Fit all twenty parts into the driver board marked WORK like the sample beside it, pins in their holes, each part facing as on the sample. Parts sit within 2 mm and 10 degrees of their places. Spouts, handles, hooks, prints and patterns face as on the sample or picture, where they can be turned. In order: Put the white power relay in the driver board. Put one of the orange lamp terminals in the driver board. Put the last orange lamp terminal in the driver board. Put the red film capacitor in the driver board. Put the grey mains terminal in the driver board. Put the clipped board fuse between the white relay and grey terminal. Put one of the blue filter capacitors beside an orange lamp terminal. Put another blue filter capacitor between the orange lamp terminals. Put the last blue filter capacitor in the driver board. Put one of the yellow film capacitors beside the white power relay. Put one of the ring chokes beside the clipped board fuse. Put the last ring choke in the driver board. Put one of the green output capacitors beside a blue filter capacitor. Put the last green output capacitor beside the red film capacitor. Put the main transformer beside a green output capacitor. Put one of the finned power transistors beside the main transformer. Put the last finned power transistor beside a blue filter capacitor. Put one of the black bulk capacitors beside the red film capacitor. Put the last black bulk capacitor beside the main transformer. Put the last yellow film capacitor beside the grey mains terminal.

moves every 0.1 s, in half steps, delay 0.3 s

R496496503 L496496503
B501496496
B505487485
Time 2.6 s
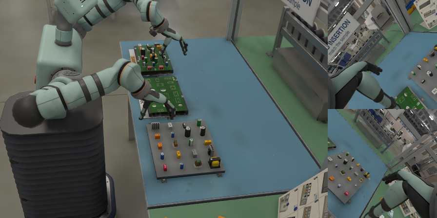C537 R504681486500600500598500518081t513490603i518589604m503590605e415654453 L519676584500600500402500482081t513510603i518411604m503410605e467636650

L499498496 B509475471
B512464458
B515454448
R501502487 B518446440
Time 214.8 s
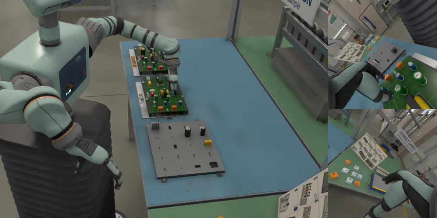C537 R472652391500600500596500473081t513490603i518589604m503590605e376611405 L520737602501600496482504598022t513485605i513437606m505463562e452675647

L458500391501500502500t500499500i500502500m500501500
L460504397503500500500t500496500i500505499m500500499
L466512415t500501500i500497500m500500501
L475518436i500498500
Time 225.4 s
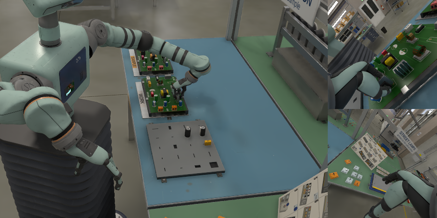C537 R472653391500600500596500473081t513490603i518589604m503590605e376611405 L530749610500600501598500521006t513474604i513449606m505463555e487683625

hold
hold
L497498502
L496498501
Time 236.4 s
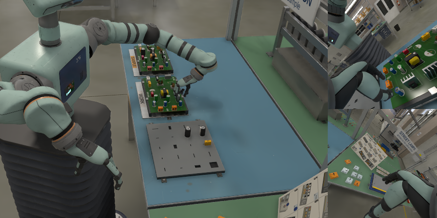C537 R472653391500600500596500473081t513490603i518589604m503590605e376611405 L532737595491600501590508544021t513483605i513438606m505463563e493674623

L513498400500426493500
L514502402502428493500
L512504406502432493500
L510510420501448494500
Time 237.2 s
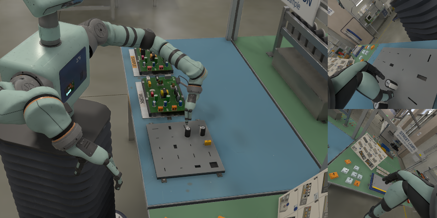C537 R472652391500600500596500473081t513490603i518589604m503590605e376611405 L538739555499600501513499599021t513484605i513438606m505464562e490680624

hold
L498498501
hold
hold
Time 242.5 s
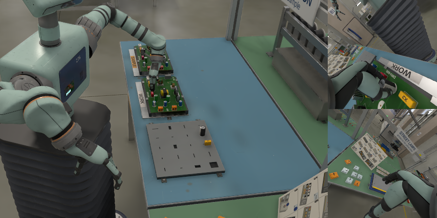C537 R472652391500600500596500473081t513490603i518589604m503590605e376611405 L498745629500600500509500600012t513479605i513446606m505464556e443662651

hold
L500498500
L498494501
L497494500t501492498i501506498m500499499
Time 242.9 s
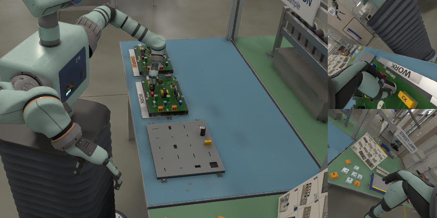C537 R472652391500600500596500473081t513490603i518589604m503590605e376611405 L498746629500600500509500600012t513479605i513446606m505464556e443663651

hold
L500498497
L500500497500502500500
L500500497
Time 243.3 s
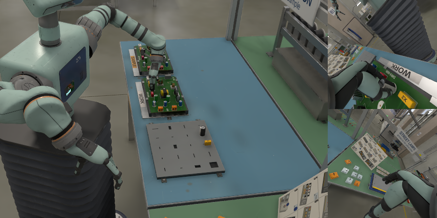C537 R472652391500600500596500473081t513490603i518589604m503590605e376611405 L498745629500600500509500600012t513479605i513446606m505463556e443662651

L500500500
L500502500
L498504501
L498504501
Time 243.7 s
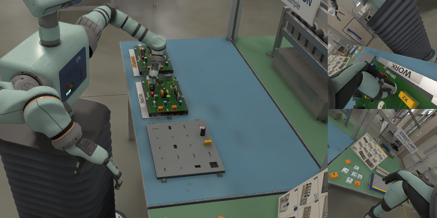C537 R472652391500600500596500473081t513490603i518589604m503590605e376611405 L498746629500600500510500600012t513478604i513445605m505463555e443663651

L500502500
L499500498
hold
hold
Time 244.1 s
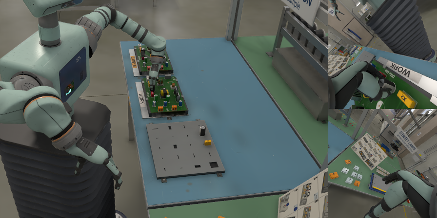C537 R472652391500600500596500473081t513490603i518589604m503590605e376611405 L498747629500600500510500600012t513478604i513445605m505463555e443664651

Lt501494499i501505499
Lt500498500i500502500
Lt500501500i500499500
Lt500501500i500499500
Lt500502500i500498500
Lt500502500i500497500
Lt500505500i500494500m500500501
Lt500503500m500501504
Lm500500505
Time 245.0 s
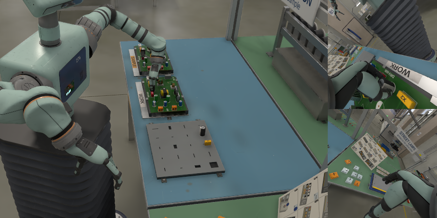C537 R472652391500600500596500473081t513490603i518589604m503590605e376611405 L498747629500600500510500600015t513480605i513444605m505463555e443664651

Lm500500505
L500496500m500500504
L500486500
L500474500
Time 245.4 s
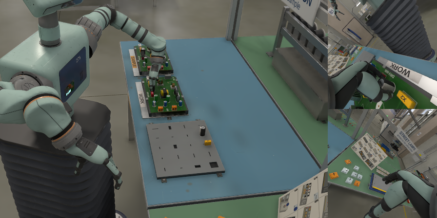C537 R472652391500600500596500473081t513490603i518589604m503590605e376611405 L498747629500600500510500600020t512484605i513439605m505463557e443664651

L499458498m500500501
L502446493e485476504
L518458471e503490500
L539478446i499499500
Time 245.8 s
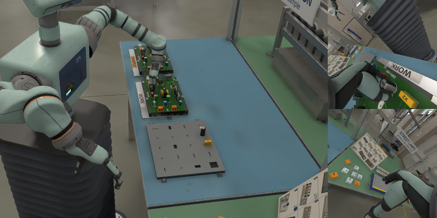C537 R472652392500600500596500473081t513490603i518589604m503590605e376611405 L499745629500600500510500600021t512484605i513438605m505463562e443662651

L558490424
L570494410i500499500
L571498404
L572498403
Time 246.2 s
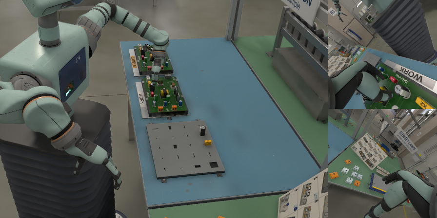C537 R471652391500600500596500473081t513490603i518589604m503590605e376612405 L503737623500600501510499600021t512484605i513438605m505463562e445659651

L571496404
L570496403
L571496402
L572498403
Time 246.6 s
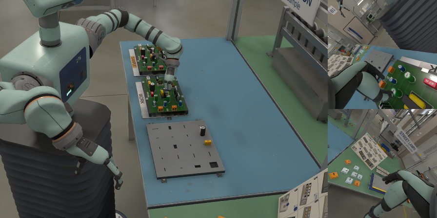C537 R472652391500600500596500473081t513490603i518589604m503590605e376612405 L516736605499600501510499600021t512484605i513437605m505463562e460667647

L571498404
L570498403
L566500408
L561504414
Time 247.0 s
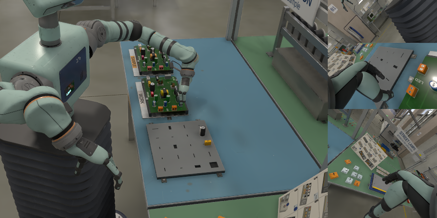C537 R472652391500600500596500473081t513490603i518589604m503590605e376612405 L532736584499600501510499600021t512484605i513437605m505463562e477678636

L550514430
L536522448
L520522470
L508518487
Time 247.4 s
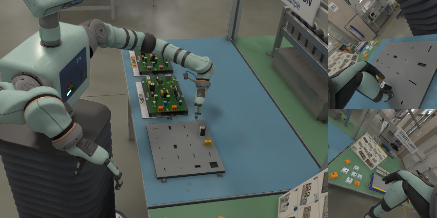C537 R472652391500600500596500473081t513490603i518589604m503590605e376612405 L549737561499600500510500600021t512484605i513437605m505463562e492684619

L500512497
hold
hold
hold
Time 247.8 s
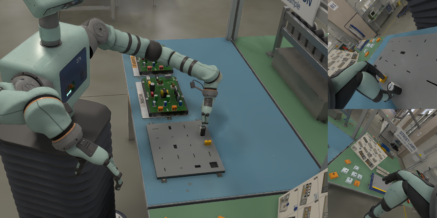C537 R472653391500600500596500473081t513490603i518589604m503590605e376611405 L555742553499600500510500600021t512484605i513437605m505463562e497688610

L498508501
L498520501
L498524501499500498500
L498524501
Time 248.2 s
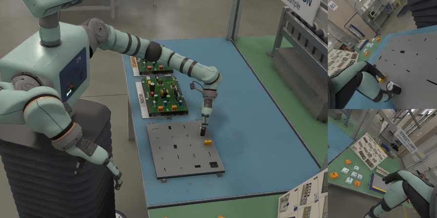C537 R472652391500600500596500473081t513490603i518589604m503590605e376611405 L555743553500600500510500600021t512484605i513437605m505463562e497688609

L498520501
L498514501t500497500i500503500
Lt500494500i500505500
Li500505500
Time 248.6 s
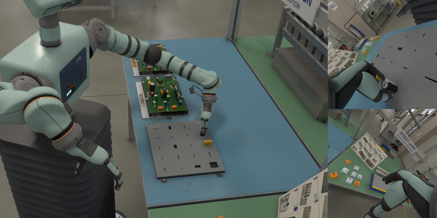C537 R472652391500600500596500473081t513490603i518589604m503590605e376612405 L555749553500600500510500600021t512484605i513437605m505463562e496691608

Lt500495500i500506500
Lt500495500i500506500
L498498501t500495500i500506500
Lt500498499i500503499
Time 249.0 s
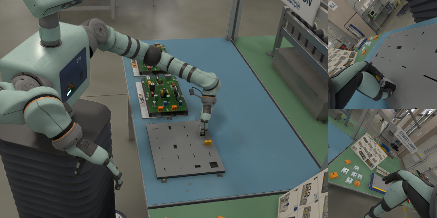C537 R472652391500600500596500473081t513490603i518589604m503590605e376611405 L555750553500600500510500600015t513480605i513441606m505463562e496692607

Lt501494498i501506498m500500498
L498494501m500500497
L498480501t501492498i501507498
L498460501m500500497
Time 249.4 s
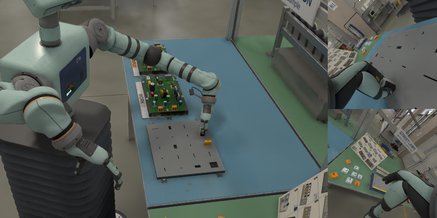C537 R472652391500600500596500473081t513490603i518589604m503590605e376611405 L555750553500600500510500600012t512478605i513444606m505463562e496692607

L496436505
L490420517500496500500
L471428552500478500500m500500497
L450446587500458500500
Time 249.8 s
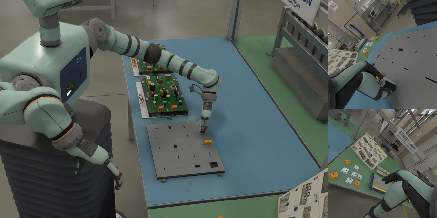C537 R472653391500600500596500473081t513490603i518589604m503590605e376612405 L555745554500600500509500600011t513477604i513444605m505463559e496690608

L439468608498442501500
L436488618498430501500
L434496619498426501500
L435498616500426500500
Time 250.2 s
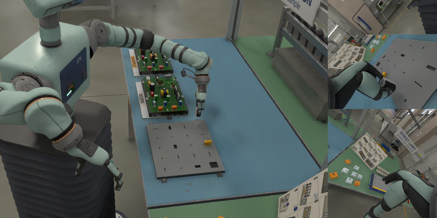C537 R472653391500600500596500473081t513490603i518589604m503590605e376611405 L549732564501600501493499600011t513477604i513444605m505463556e488682625

L437498615501426502500e419368548
L440498610501430502500e453346518
L456498578500448500500
L472498546500468500500
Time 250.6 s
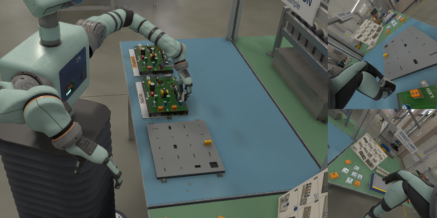C537 R472652392500600500596500473081t513490603i518589604m503590605e376612405 L534731593501600501436500577011t513477604i513444605m505463556e464664646

L480498533498478501500
L478500531498480501500
L478498534500478500500
L479498538502476499500e435540526
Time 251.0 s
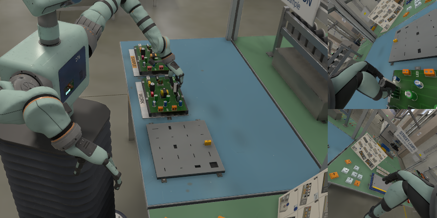C537 R472653391500600500596500473081t513490603i518589604m503590605e376611404 L525730608501600501414500550011t513477604i513444605m505463556e459638647

L473500550502472499500e414558529
L456508575500458500500e385574527
L449520586500454500500e384580515
L462540566501472502500e430572503
